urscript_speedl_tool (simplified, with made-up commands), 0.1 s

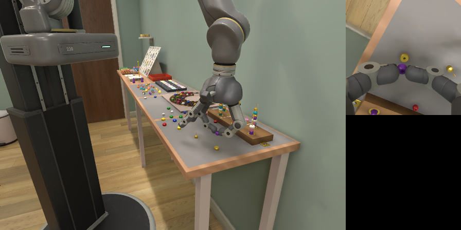R 128 270 537, -3 100 3, -75 -5 65, 7, tips 0 -18 158, 30 113 167, 0 12 160, -30 112 167. Base. Camera 1138, -1 36 93, 100 3 0

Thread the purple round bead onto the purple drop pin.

speedl(in_tool([-0.205, -0.075, -0.100, -0.05, 0.02, -0.22]), a=5)
rq_move(255)
set_thumb([0.000, 0.000, 0.000])
set_index([0.000, 0.000, 0.000])
set_middle([0.000, 0.000, 0.000])
set_ring([0.000, 0.000, 0.000])
set_base([0.000, 0.000, 0.00])
